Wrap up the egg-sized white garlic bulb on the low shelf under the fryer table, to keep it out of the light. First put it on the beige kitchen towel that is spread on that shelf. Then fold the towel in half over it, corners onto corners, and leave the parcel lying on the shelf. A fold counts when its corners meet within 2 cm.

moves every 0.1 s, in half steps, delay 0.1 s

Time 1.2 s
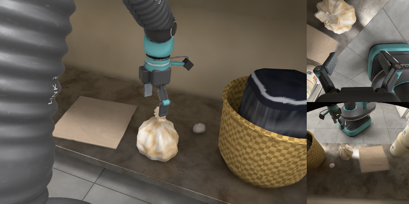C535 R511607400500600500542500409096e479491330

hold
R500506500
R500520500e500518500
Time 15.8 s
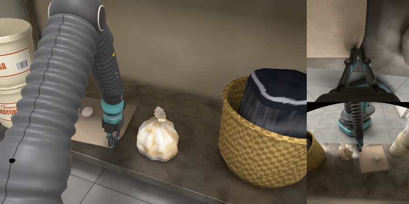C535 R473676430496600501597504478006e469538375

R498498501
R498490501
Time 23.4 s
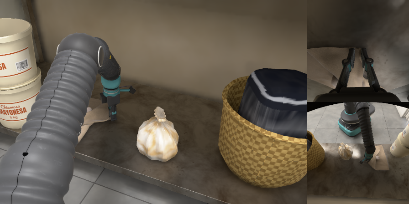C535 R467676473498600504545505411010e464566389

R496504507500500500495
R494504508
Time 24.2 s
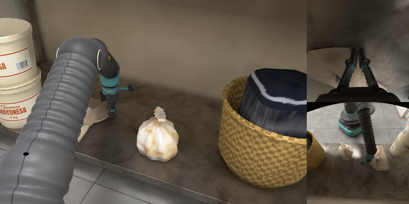C535 R465675475498600504545505411003e463567389

R488468503
R492478502
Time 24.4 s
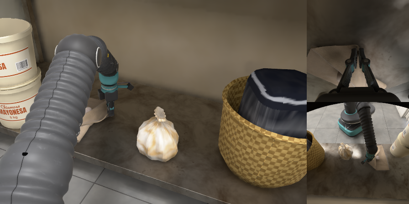C535 R464671475498600504545505411003e463565389

hold
hold
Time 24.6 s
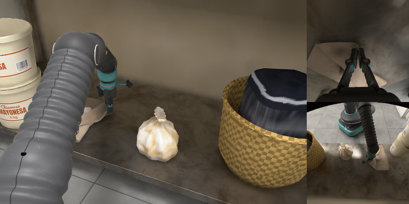C535 R464669476498600504545505411003e463564389

R500500500
R500496500
R499482504503492497500
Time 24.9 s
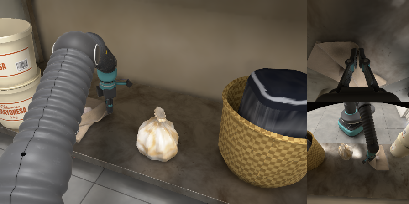C535 R463669476498600504545505411003e463564389

R496464509506484492500
R490448517511478489500
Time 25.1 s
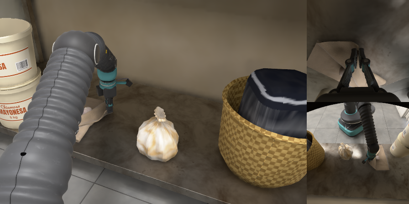C535 R463667476500600506548505413003e462562388

R482440524513474488500
R471440529515470486500
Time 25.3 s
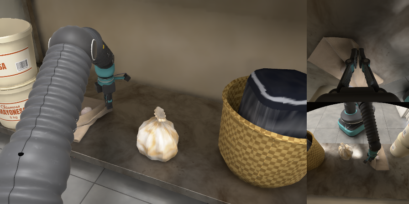C535 R462661478503599511556507417003e460558386

R459448532517470485500
R450456536517468485500
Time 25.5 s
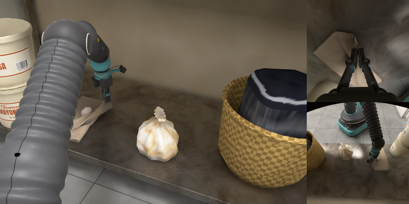C535 R458655481507598517565508425003e456555385

R448466539517468485500
R443478542517468485500
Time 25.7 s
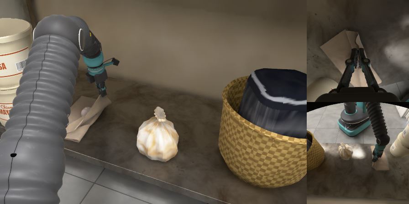C535 R452650487511596525576508436003e453554384

R442488545517470485500
R443502542515470486500
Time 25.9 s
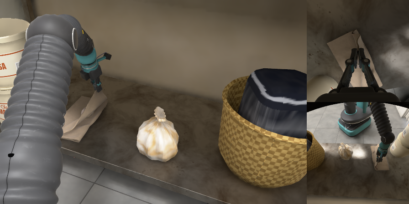C535 R447649490512594531582508443003e449556385

R443512542517468485500
R447522541517468485500
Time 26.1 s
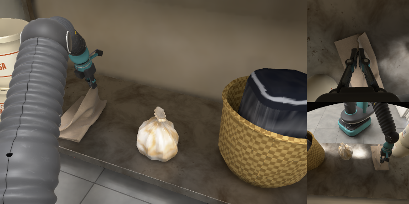C535 R441649495513592537588506453003e445559385

R451534540517468487500
R458548536515472488500
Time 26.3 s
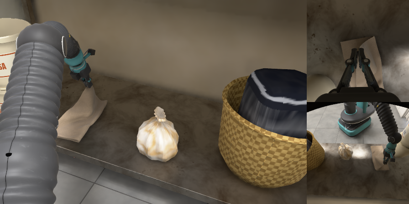C535 R435652499514589544593504464003e442563387

R461558533514476490500
R473566530509484494500
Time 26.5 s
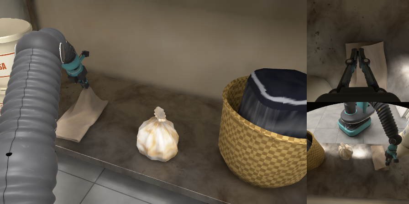C535 R429659504512585551597500476003e440570388

R484568523
R492558515
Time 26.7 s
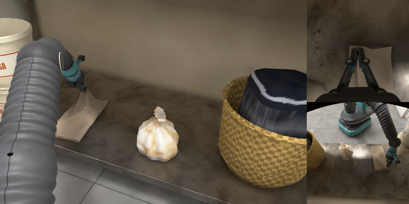C535 R428665506512585552598499478003e439578390

R498542509
R501522504
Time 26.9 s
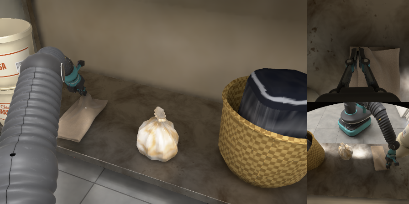C535 R427672508512585552598500478003e439583391

R501508502502500499500
R500498500
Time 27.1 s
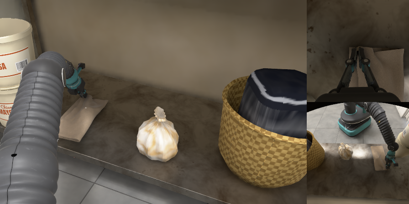C535 R427673508512584553598499478003e439584391

hold
hold
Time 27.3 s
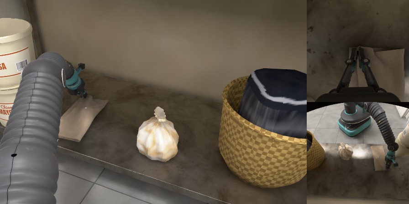C535 R427673508512584553598499478003e439584391

hold
R502500499501500502521
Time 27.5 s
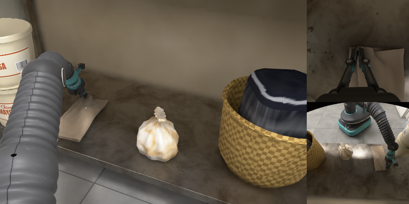C535 R427673508512584553598500478003e439584391

R502496499
R500476500
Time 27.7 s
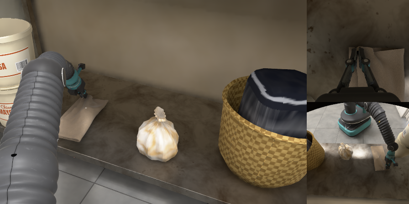C535 R428672508512584553598500478003e439583391

R499452498
R497432482
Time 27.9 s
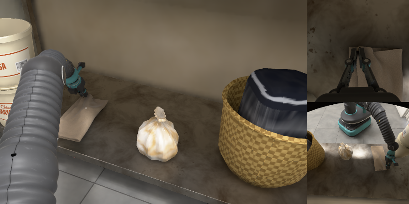C535 R427666507511584553598500478023e439579390

R496426464500500500513
R491428442496500501500
